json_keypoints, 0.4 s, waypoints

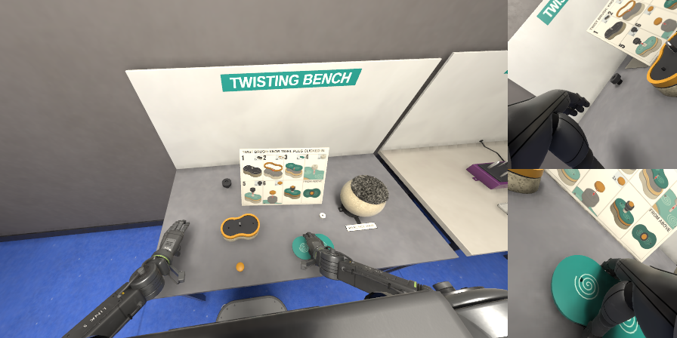R 310 -264 18, -6 1 -100, 99 -13 -6, 81, tips -2 9 105, 18 106 94, 3 103 98, -10 106 93, -23 98 78. L 391 238 121, 42 4 -91, -88 27 -39, 81, tips 12 18 100, 18 -96 101, 3 -96 101, -10 -98 98, -23 -92 83. Base. Head -7 49. Camera 129 -10 795, 65 -8 -75, -12 -99 0
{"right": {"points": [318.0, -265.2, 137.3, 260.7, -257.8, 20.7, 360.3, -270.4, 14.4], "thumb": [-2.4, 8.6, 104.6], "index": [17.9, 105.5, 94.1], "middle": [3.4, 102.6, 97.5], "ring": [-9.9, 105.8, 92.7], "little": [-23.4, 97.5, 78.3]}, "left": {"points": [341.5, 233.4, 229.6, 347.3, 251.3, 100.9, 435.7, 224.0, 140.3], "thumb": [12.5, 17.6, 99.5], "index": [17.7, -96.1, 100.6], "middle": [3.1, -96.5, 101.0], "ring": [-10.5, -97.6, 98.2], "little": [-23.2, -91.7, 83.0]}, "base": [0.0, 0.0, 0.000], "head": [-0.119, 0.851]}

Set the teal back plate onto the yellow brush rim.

{"right": {"points": [318.5, -264.9, 162.9, 267.5, -258.3, 45.9, 354.7, -269.3, 40.4], "thumb": [-2.4, 22.8, 105.2], "index": [17.6, 100.5, 97.3], "middle": [3.4, 101.6, 97.9], "ring": [-10.3, 101.9, 95.0], "little": [-23.3, 98.8, 77.7]}, "left": {"points": [341.3, 233.4, 229.7, 347.1, 251.3, 100.9, 435.5, 224.0, 140.5], "thumb": [13.1, 18.4, 98.8], "index": [17.8, -96.4, 99.7], "middle": [3.0, -96.3, 101.0], "ring": [-10.4, -97.6, 98.2], "little": [-23.9, -93.9, 80.7]}, "head": [-0.122, 0.851]}
